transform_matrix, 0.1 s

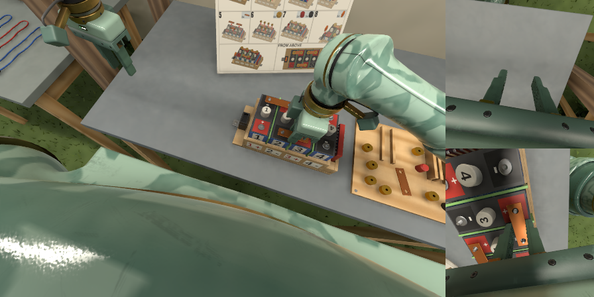R 369 -86 103, 0 0 -100, -100 -1 0, 21. L 372 368 174, 0 0 -100, 13 99 0, 42. Base. Head 19 68. Camera 118 19 497, 36 12 -92, 32 -95 0
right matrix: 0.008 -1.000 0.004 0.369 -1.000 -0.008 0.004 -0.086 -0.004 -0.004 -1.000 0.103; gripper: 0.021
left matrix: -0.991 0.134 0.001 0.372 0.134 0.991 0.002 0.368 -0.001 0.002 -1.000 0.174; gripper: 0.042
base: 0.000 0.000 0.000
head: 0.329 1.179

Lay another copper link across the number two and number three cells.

right matrix: 0.008 -1.000 0.003 0.369 -1.000 -0.008 0.003 -0.086 -0.003 -0.003 -1.000 0.102; gripper: 0.031
left matrix: -0.991 0.134 0.001 0.373 0.134 0.991 0.002 0.368 -0.001 0.002 -1.000 0.174
